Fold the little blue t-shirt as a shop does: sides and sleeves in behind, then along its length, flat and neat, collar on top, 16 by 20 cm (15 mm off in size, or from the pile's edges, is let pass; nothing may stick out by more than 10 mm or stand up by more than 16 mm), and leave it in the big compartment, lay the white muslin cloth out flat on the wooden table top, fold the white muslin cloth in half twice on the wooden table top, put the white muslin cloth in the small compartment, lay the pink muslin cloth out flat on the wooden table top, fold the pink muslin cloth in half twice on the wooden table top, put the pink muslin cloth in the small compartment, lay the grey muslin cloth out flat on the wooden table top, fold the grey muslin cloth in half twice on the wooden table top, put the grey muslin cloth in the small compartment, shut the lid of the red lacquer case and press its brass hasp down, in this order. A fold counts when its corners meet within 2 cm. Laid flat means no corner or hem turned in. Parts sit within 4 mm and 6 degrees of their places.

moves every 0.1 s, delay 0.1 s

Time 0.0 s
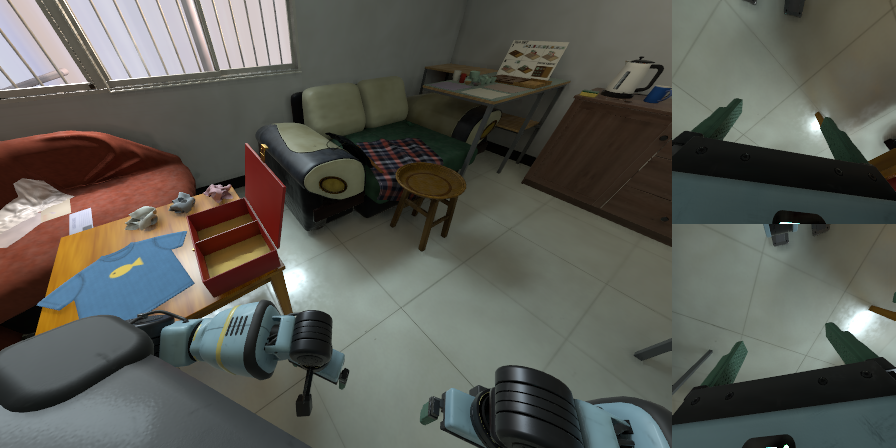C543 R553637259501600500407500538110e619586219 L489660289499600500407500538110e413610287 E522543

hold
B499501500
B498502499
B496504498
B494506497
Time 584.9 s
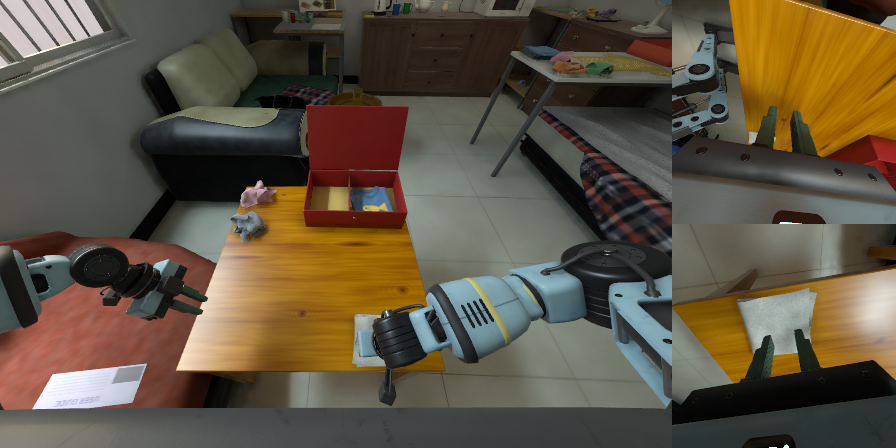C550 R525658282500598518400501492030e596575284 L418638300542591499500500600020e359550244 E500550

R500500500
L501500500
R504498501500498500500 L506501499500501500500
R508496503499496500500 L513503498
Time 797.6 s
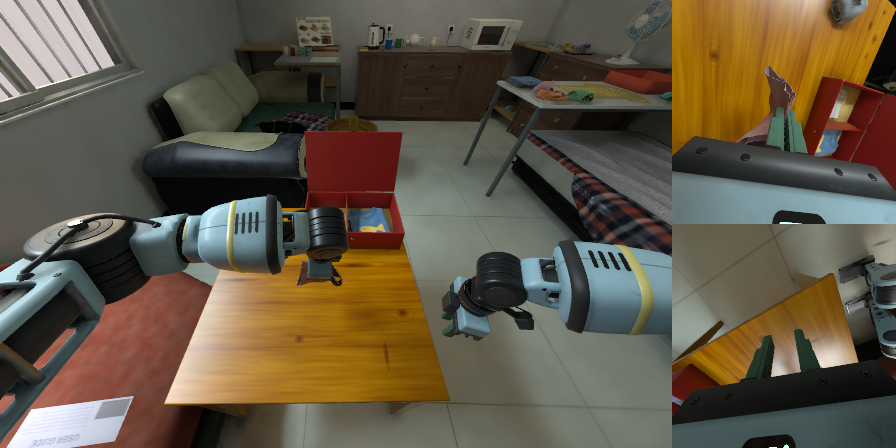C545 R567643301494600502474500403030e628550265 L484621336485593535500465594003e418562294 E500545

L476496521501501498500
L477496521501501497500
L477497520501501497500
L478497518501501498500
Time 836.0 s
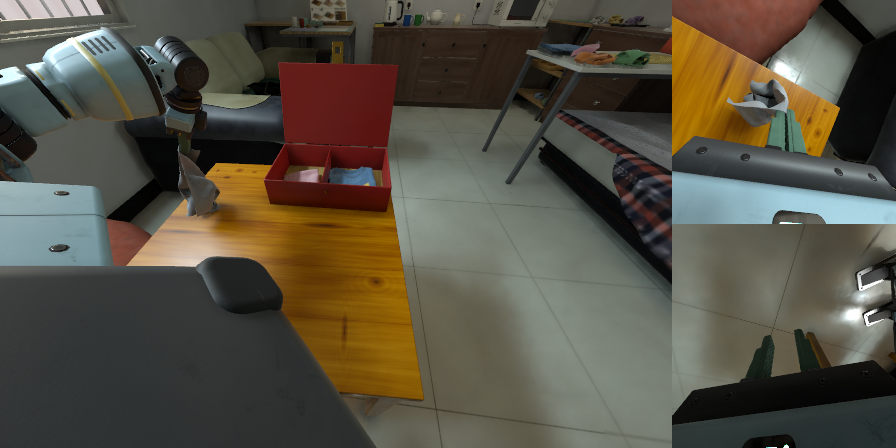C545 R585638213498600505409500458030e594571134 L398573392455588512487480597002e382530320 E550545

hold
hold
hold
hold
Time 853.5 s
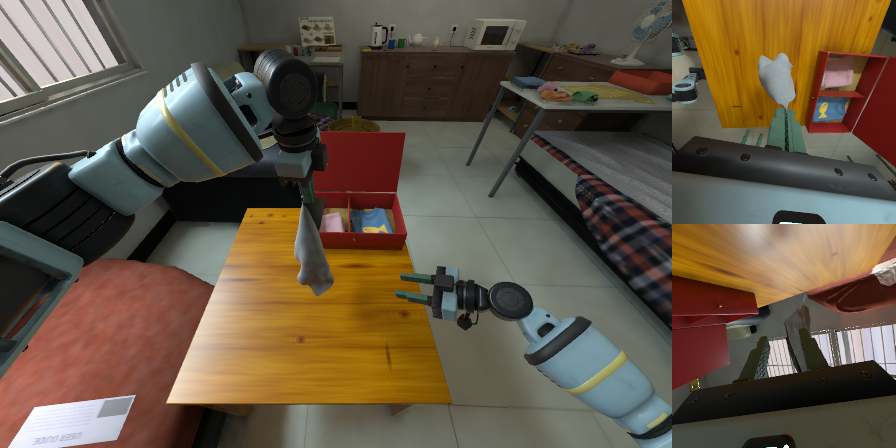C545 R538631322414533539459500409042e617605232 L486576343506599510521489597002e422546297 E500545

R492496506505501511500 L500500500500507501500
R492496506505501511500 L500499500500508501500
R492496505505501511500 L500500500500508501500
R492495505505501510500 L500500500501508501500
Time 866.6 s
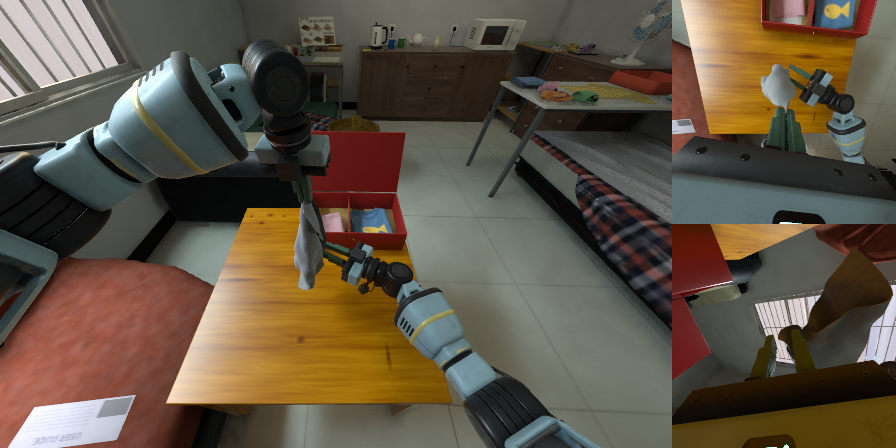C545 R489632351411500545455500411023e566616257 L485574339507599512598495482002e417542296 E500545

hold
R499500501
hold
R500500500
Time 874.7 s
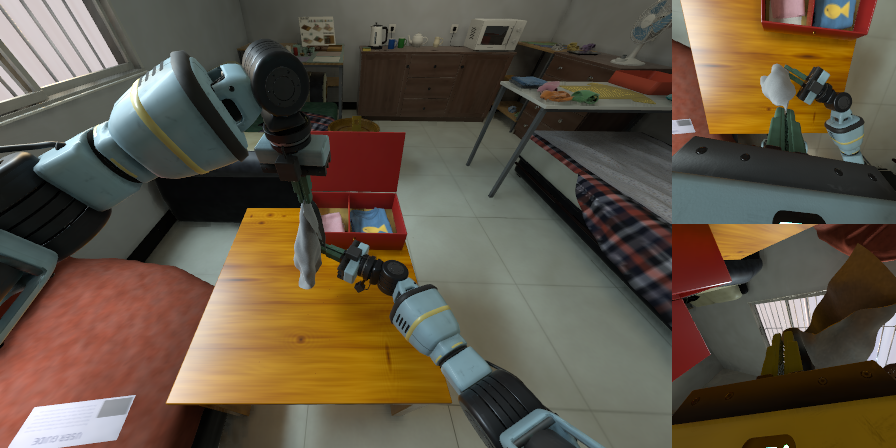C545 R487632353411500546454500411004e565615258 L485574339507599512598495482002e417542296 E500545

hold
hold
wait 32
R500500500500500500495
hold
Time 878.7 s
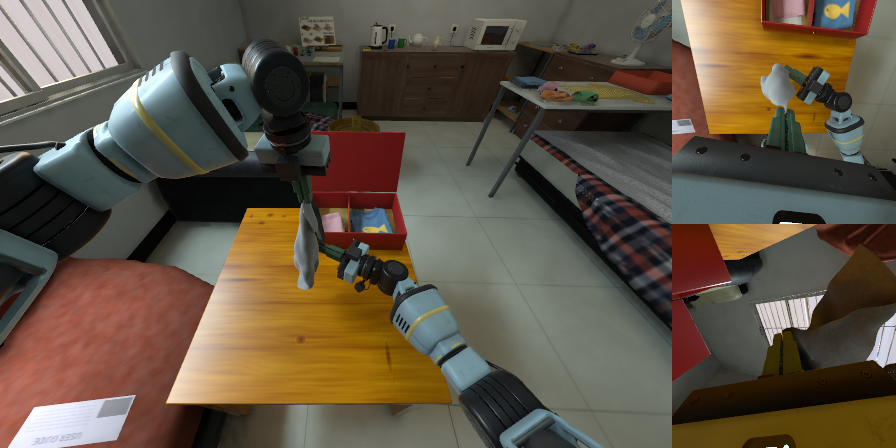C545 R487632353411500546454500411002e565615258 L485574339507599512598495482002e417542296 E500545

hold
hold
hold
hold
hold
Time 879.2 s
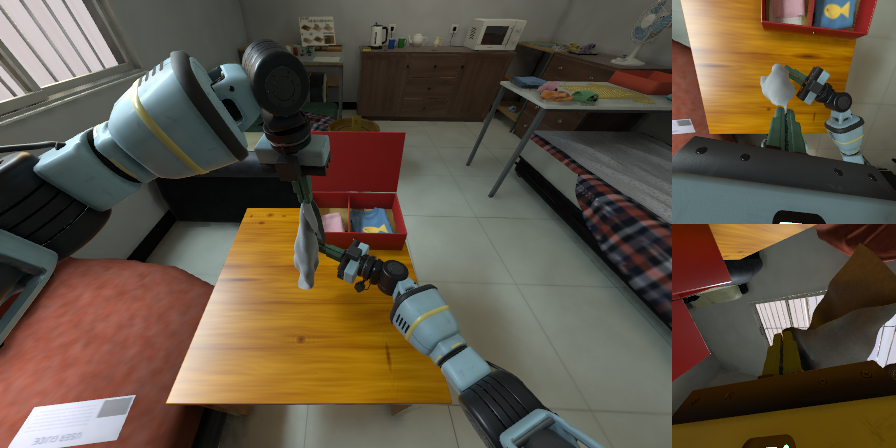C545 R487632353411500546454500411002e565615258 L485574339507599512598495482002e417542296 E500545

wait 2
R503500500500500499500 L500500500500498500500
R506499500499499497500 L500500500500496499500
R511497499499499496500 L500500500499494499500
R514495499499499495500 L500500500499492499500
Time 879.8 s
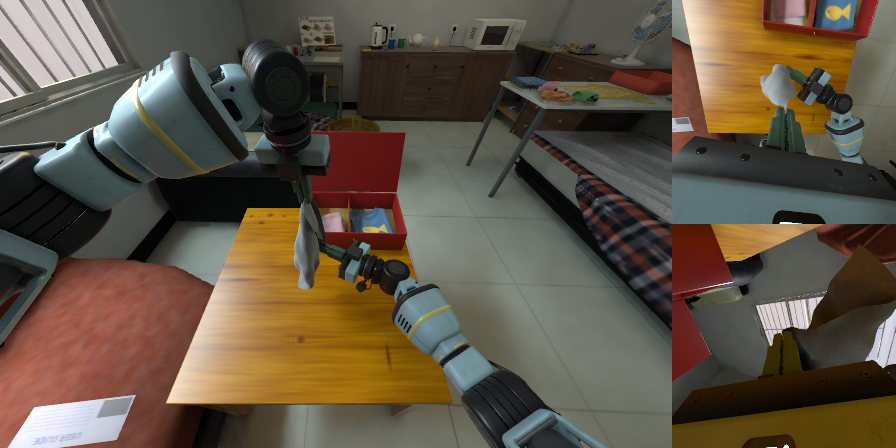C545 R489632353411503545455500411002e569615258 L485574339508599512599494486002e417543295 E500545

R516496499498498495500 L501500500499491498500
R516495499498498494500 L500501500499490498500
R516494499498498494500 L500501501499489498500
R516494499498498494500 L500501501499489498500
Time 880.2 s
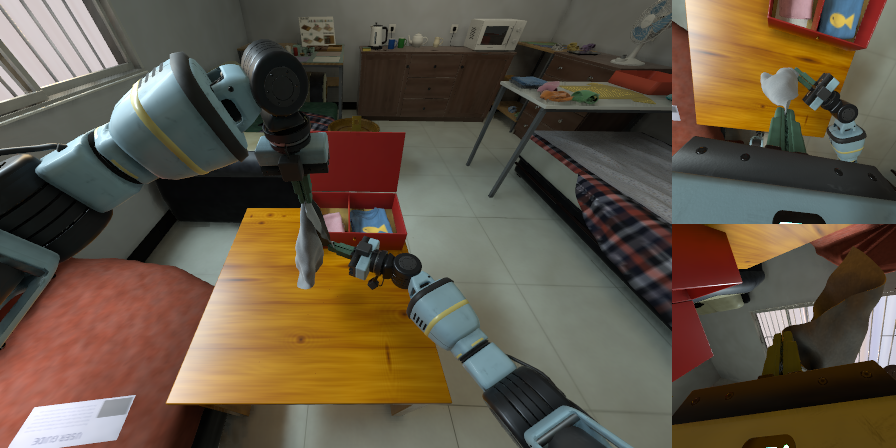C545 R496630352411512543457502410002e578613259 L485574339508599512600492501002e417543296 E500545

R515494499498498494500 L500502501499490498500e497499499
R514494498498498494500 L500502500499490498500
R514493498498498494500 L500501500499489498500
R513493499498499494500 L500501500499489498500
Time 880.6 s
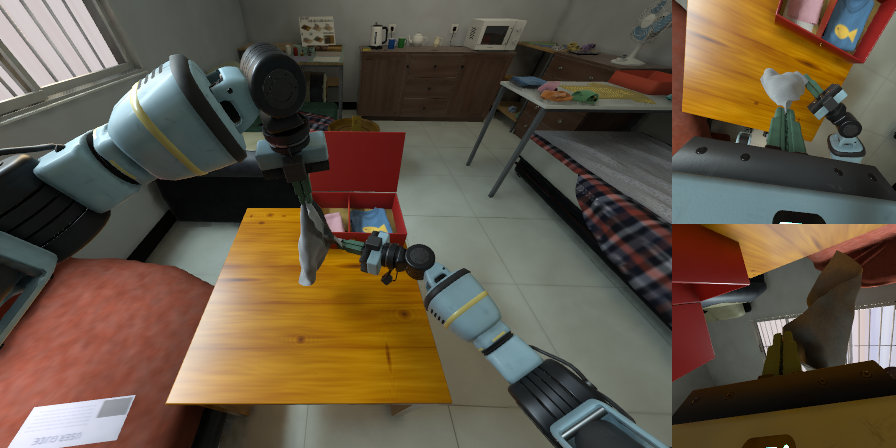C545 R503627351411521541459503409002e588608261 L485574339509599512598489517002e416543295 E500545

R512493499498499493500 L500502501499490498500
R512494498499498493500 L500502501499490497500
R512492498499498493500 L500503500499490497500
R511492498498498492500 L500503500498490497500
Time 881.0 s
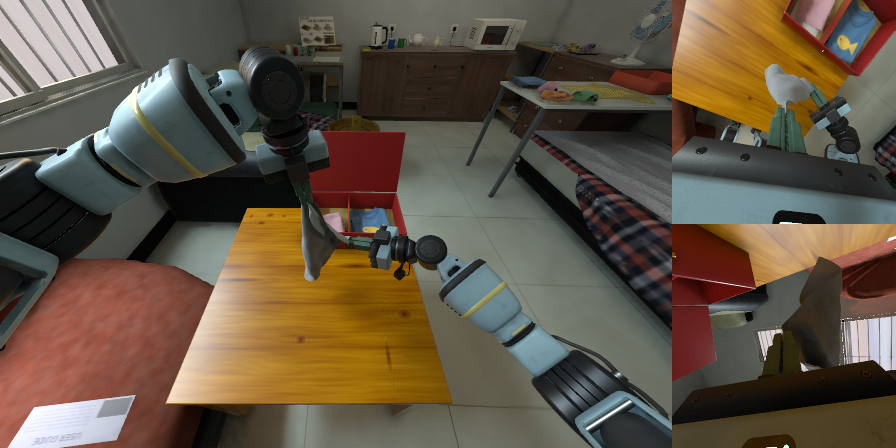C545 R509624351413531538461505408002e595603263 L485575340511599512593485533002e415545295 E500545

R511492499498498492500e516483508 L500503500498490497500
R511492499499498493500 L500503501498490498500
R511491498499498493500 L500504501498490498500
R510491497498498492500 L500505500498490497500
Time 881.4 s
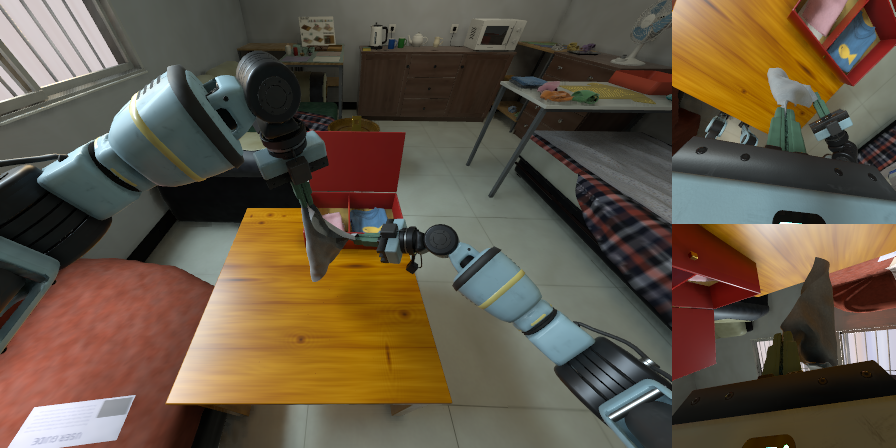C545 R514620351416542536464507407002e601597266 L485577340513599511587483547002e415546295 E500545

R510490497498498492500 L500505500499490497500
R510490498499499492500 L500505500499489498500
R509490498499499492500 L500505501498489498500
R509490498498498493500 L500506501498490497500
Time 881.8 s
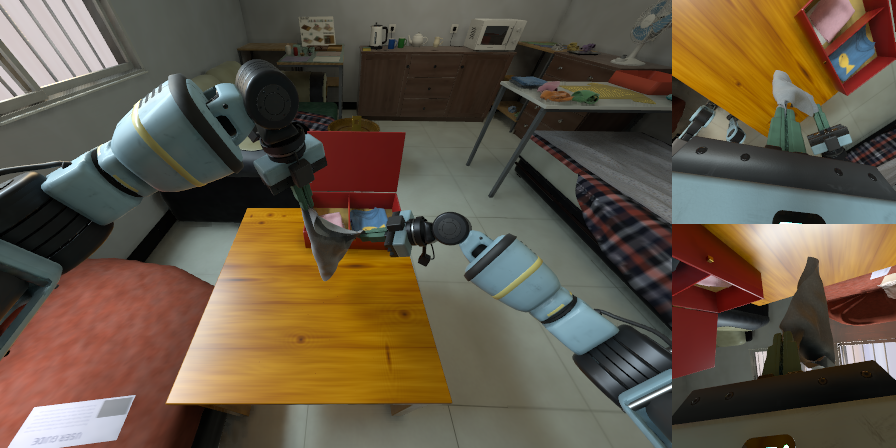C545 R518616350422552533466509406002e605591269 L485579340515598511578481560002e414549295 E500545

R509490498498498493500 L500506501498490497500
R509490499499498492500 L500505500498490498500
R508489499499498492500 L500505500498490498500
R508489498498498492500 L500506501498490497500
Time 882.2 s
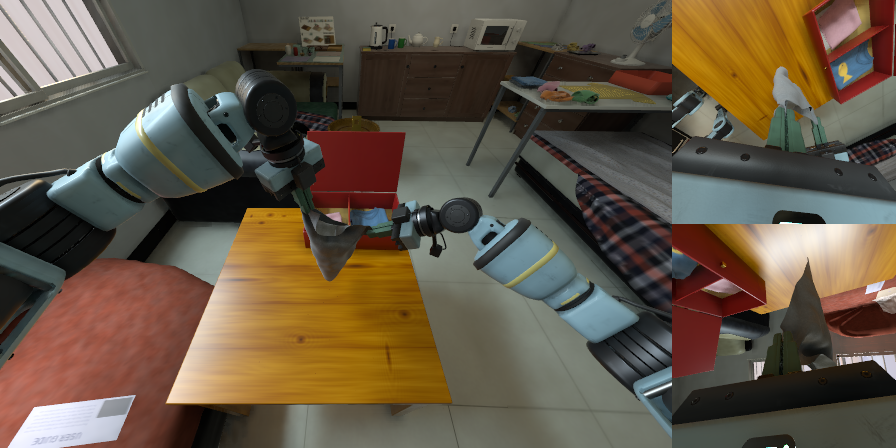C545 R522611349427562530470510405002e608585271 L485581340517598510567481572002e414551294 E500545

R508489498499498492500 L500507501498490497500
R508488499499497492500 L500507500498490497500e495502498
R509487499499497491500 L501507500498490496500e495503498
R509486499499498491500 L501507501498490496500
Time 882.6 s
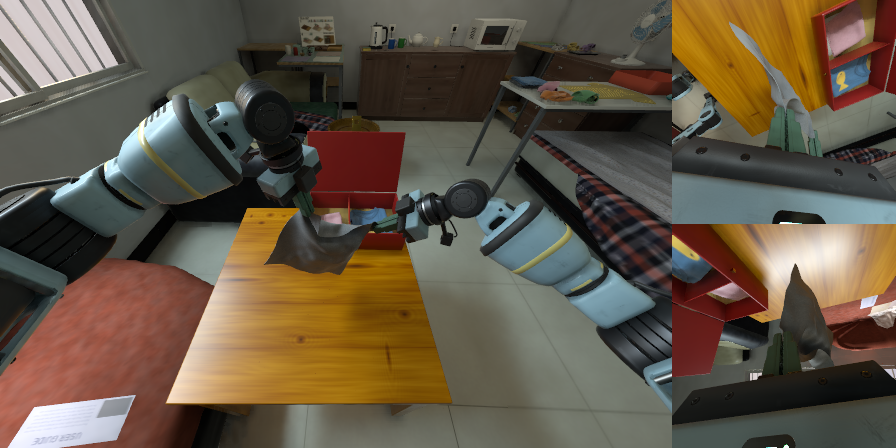C545 R526606349434571526475512404002e609579274 L485585340520597510554480582002e412553294 E500545

R508487498498498491500 L501508501498490497500
R508486498498497491500 L501508501498490497500
R508485499499497491500 L502508501497490497500
R507486499499497491500 L502509501497491497500
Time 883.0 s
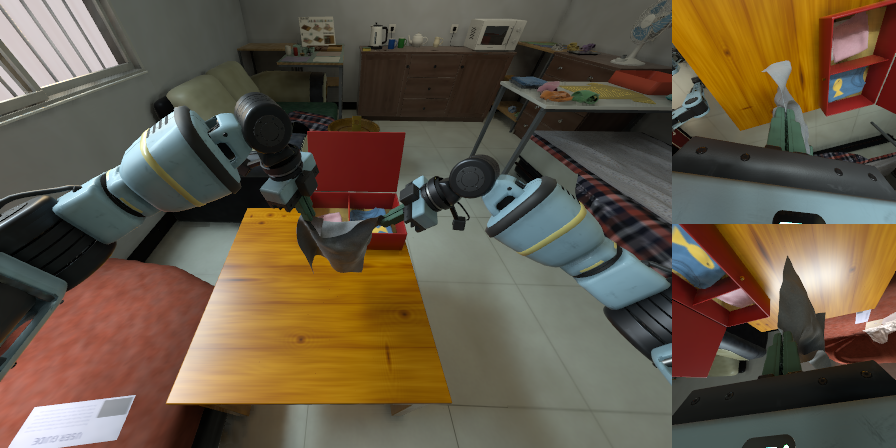C545 R530600348444580523480513403002e608572278 L485588341524597510539481590002e411556293 E500545

R506486499499497491500 L502509501498491496500
R506486499499498491500 L502509501498490496500
R504486499499498491500 L503510501498490497500
R503486499498497491500 L503510501498490497500
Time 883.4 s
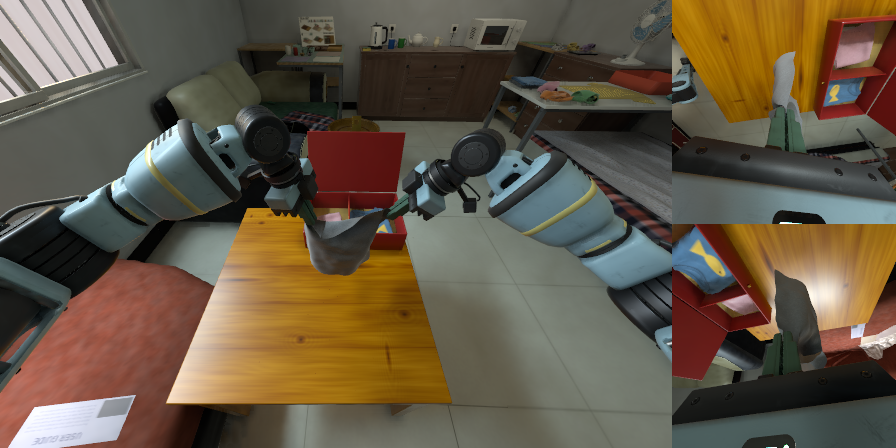C545 R533594348455587520485514402002e606566282 L486592341527596510525483595002e411560292 E500545

R501487499498497492500 L503510501498490496500
R500487499499498492500 L503511501498491494500
R499487498499498493500 L505512501498492494500
R500487498498498493500 L506512501498492494500
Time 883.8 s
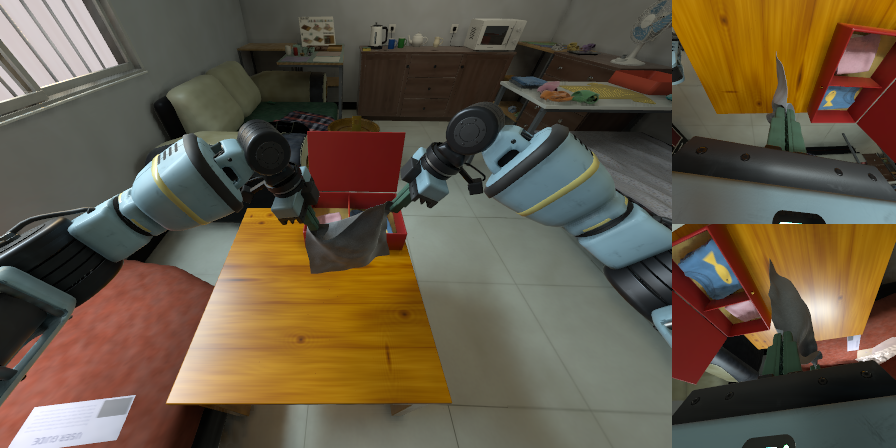C545 R533588347465592516490513401002e603560286 L488597342532594511510485598002e410564291 E500545

R500488499498498493500 L507512501498491494500
R500488499498498493500 L508513501499491493500
R500488499498497493500 L509514501499492493500
R500488499498497493500 L509514501498492493500
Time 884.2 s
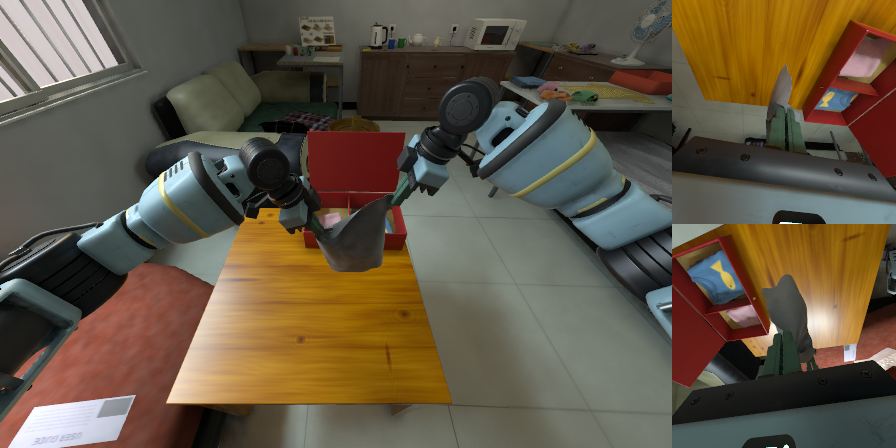C545 R534582347474596512494511401002e598554289 L491603342540591514496487599002e409570289 E500545

R500488499499498494500 L509514501498492494500
R500489498499498494500 L509513501499493495500
R500492498499499495500 L507511500499494496500
R500494500499499497500 L505507500499496497500
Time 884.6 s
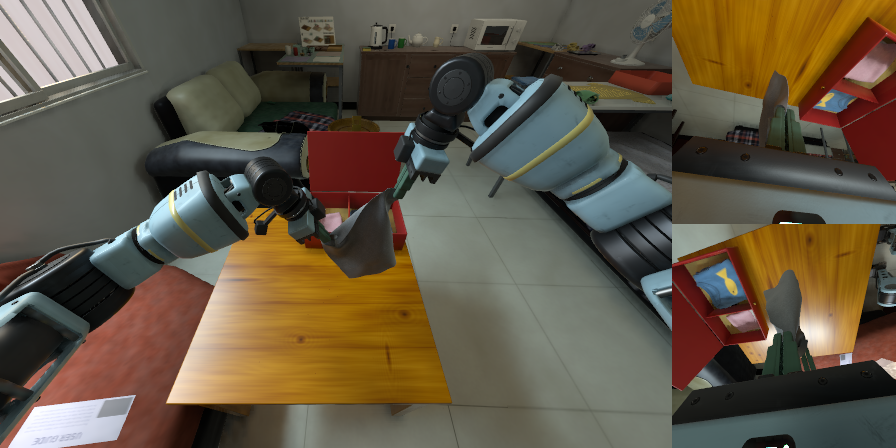C545 R534577346483598509498509400002e594550291 L495609343546588516484490598002e410575287 E500545

R500497500 L503504500500498498500
hold
hold
L499500500
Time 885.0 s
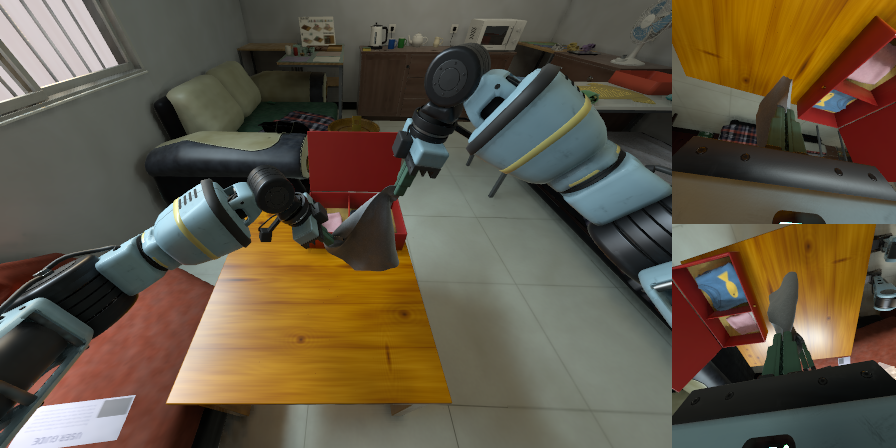C545 R534576346485598509499509400002e594549291 L496610343547586517481491598002e410576287 E500545

hold
hold
hold
R500500500
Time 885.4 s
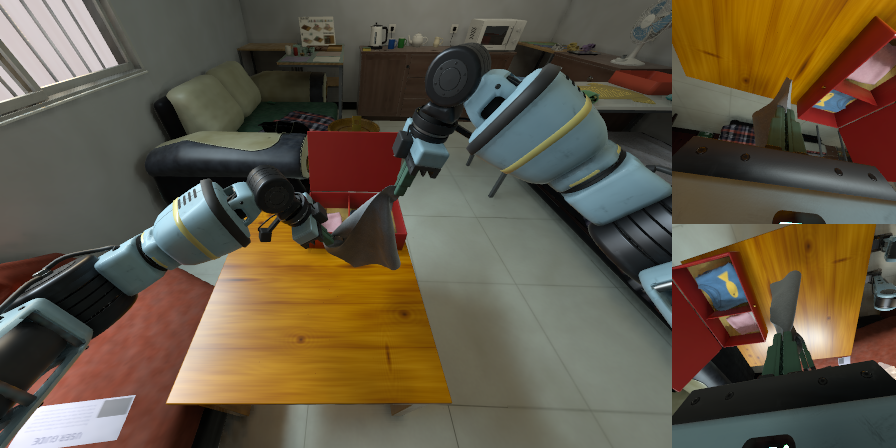C545 R534576346485598509499509400002e594549291 L496610343547586517481491598002e410576287 E500545

hold
hold
hold
hold
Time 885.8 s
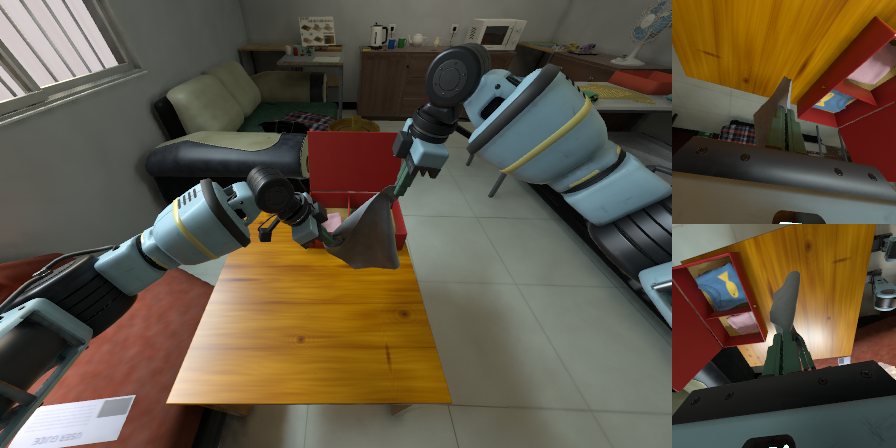C545 R534576346485598509499509400002e594549291 L496610343547586517481491598002e410576287 E500545

hold
L503502500500499499500
L507505500500499497500
L511508500501498494500e501507497
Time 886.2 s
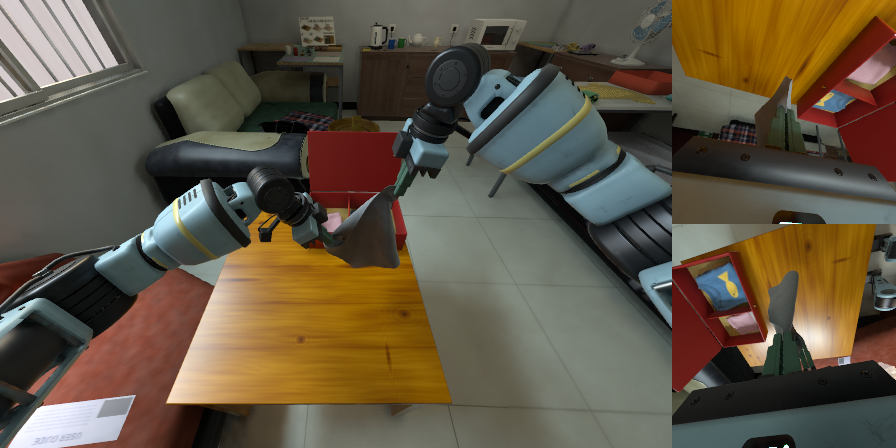C545 R534576346485598509499509400002e594549291 L497611343548586518480491598002e410577287 E500545

L514509500502497493500
L515510500502497492500
L516511500502497491500
L516510500502496491500
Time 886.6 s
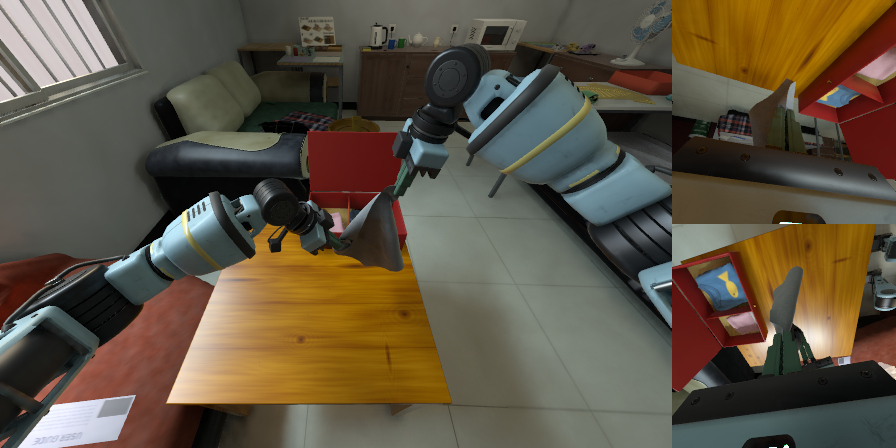C545 R533577346485598509499509400002e594549291 L503615343556580522476491597002e411583284 E500545

L515510500502496491500
L515509500502496491500
L514508500502496491500
L513508500502496491500
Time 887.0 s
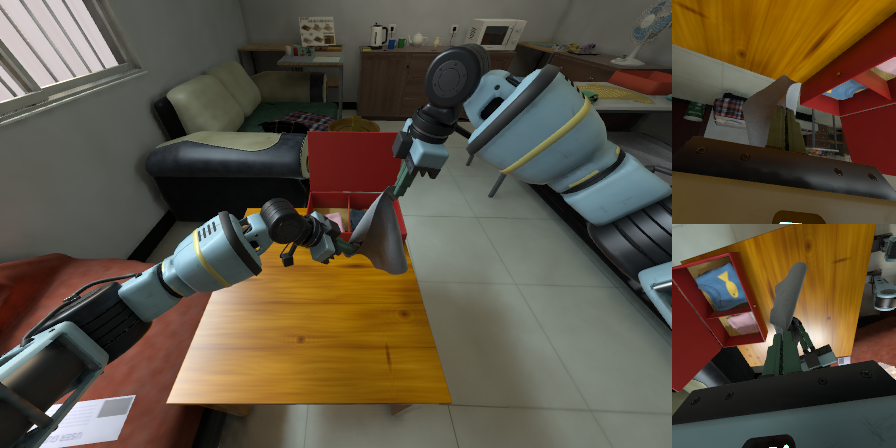C545 R534577346485598509499509400002e594549291 L510619343565571527469492595002e413589281 E500545

L511508500502496492500
L509506500502497494500
L506503500501498496500
hold
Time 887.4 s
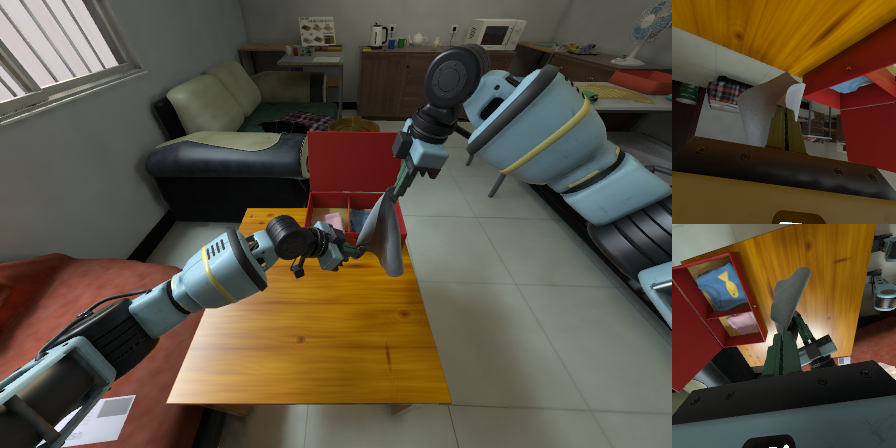C545 R534577346485598509499509400002e594549291 L514622343571562533464493593002e414594278 E500545

L500501500
L500501500500500500500
hold
L500501500500500500510
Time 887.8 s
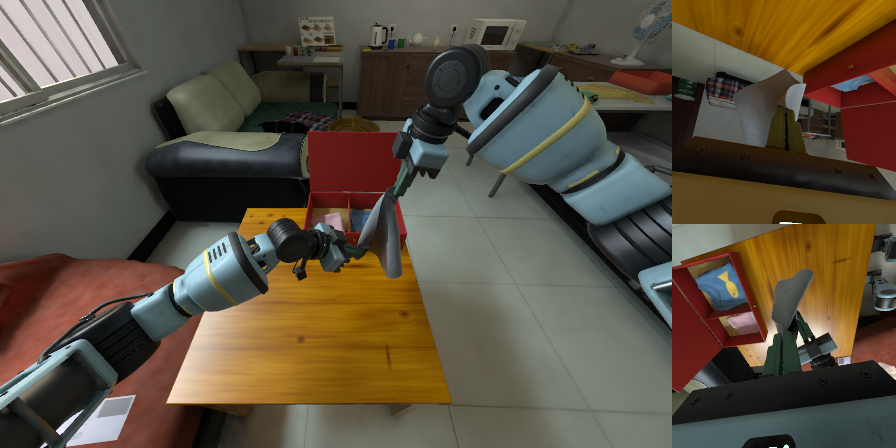C545 R534577346485598509499509400002e594549291 L515622343571562533463493593002e414594278 E500545

L500501500500500500508
hold
hold
L500500500500500500511
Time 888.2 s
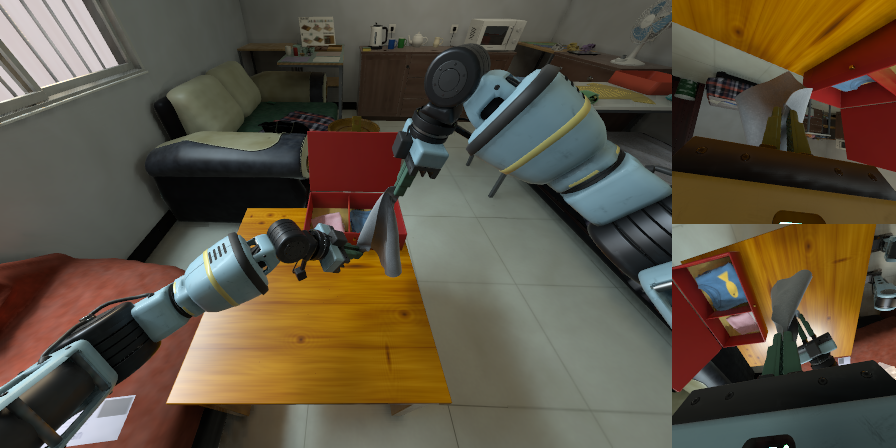C545 R533577346485598509499509400002e594549291 L515622343572562533463493593009e414594278 E500545

hold
hold
hold
L500499500500500500510
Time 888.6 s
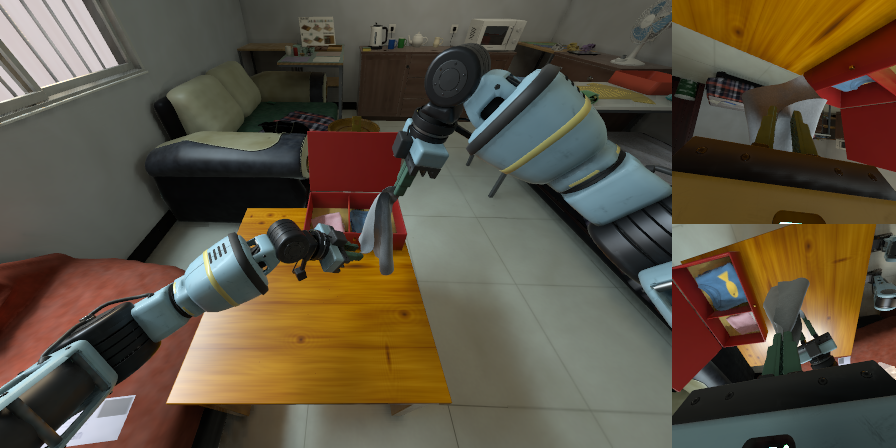C545 R534576346485598509499509400002e594549291 L515622343572562533463493593020e414594278 E500545

hold
hold
L500500500
hold
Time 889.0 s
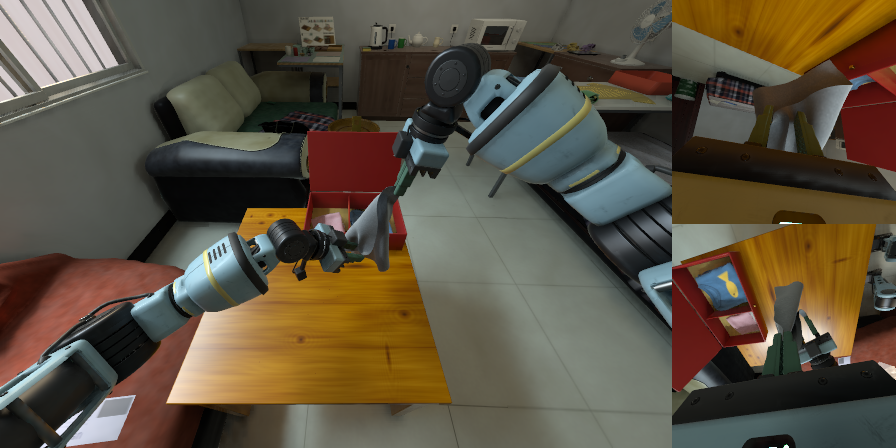C545 R534576346485598509499509400002e594549291 L515622343572562533463493593030e414594278 E500545

hold
hold
L498500499501499499500
L496500498501499497503
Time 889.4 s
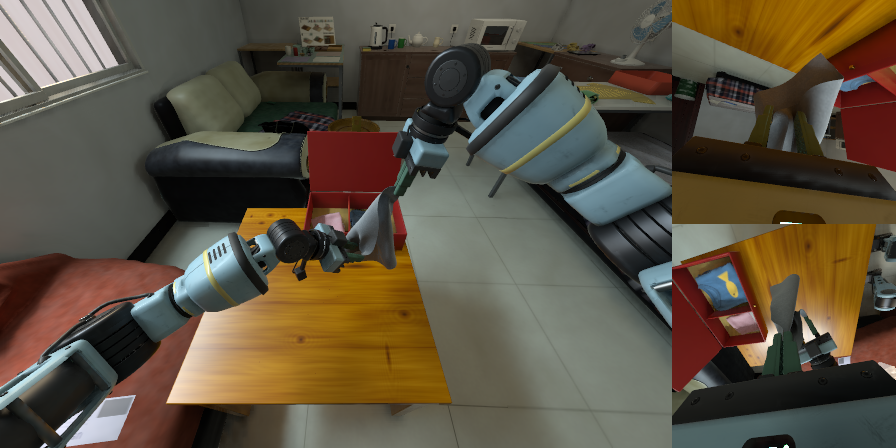C545 R534576346485598509499509400002e594549291 L515622343572561533463493593030e414595277 E500545

L493500497501498495500
L491500495502497494500
L489501493502497493500
L488500494503497493500
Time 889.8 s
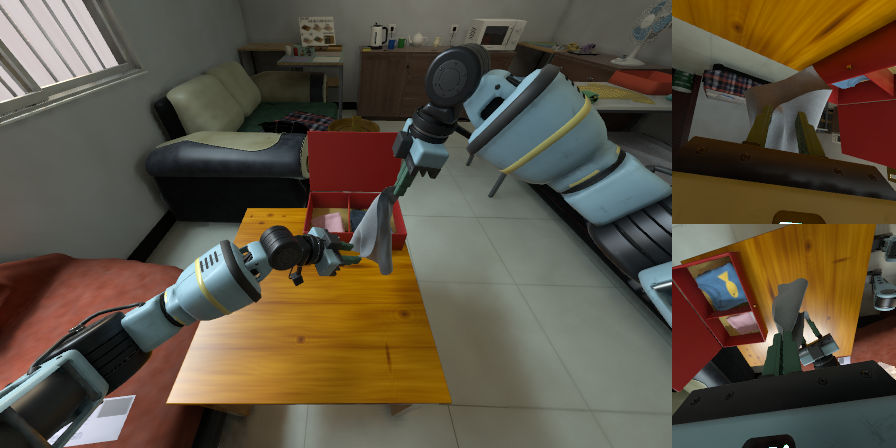C545 R534576346485598509499509400002e594549291 L511622341575555537459494591033e409598272 E500545

L489500494503497492500
L489501493502497492500
L489502492502497492503
L489502492503497492500
